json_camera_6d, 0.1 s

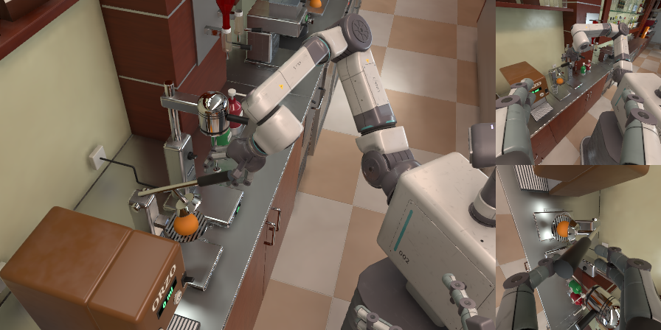R -67 22 1086, -58 41 70, -75 -61 -26, 48, tips 0 -33 145, 12 32 147, -12 32 147. L 225 190 615, -37 -41 83, 92 -27 27, 126, tips 0 75 145, 12 -74 147, -12 -74 147. Camera 2203, 1 -69 -72
{"right": {"position": [-0.067, 0.022, 1.086], "rotation": [-0.324, 0.677, -0.661, -0.749, -0.610, -0.259], "gripper": 0.048, "thumb": [0.000, -0.033, 0.145], "index": [0.012, 0.032, 0.147], "middle": [-0.012, 0.032, 0.147]}, "left": {"position": [0.225, 0.190, 0.615], "rotation": [-0.117, -0.869, -0.481, 0.922, -0.275, 0.273], "gripper": 0.126, "thumb": [0.000, 0.075, 0.145], "index": [0.012, -0.074, 0.147], "middle": [-0.012, -0.074, 0.147]}}

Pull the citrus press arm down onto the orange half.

{"right": {"position": [-0.044, 0.056, 1.110], "rotation": [-0.324, 0.677, -0.661, -0.752, -0.608, -0.254], "gripper": 0.047, "thumb": [0.000, -0.032, 0.145], "index": [0.012, 0.032, 0.147], "middle": [-0.012, 0.032, 0.147]}, "left": {"position": [0.225, 0.190, 0.615], "rotation": [-0.116, -0.869, -0.481, 0.922, -0.274, 0.274], "gripper": 0.126, "thumb": [0.000, 0.075, 0.145], "index": [0.012, -0.074, 0.147], "middle": [-0.012, -0.074, 0.147]}}
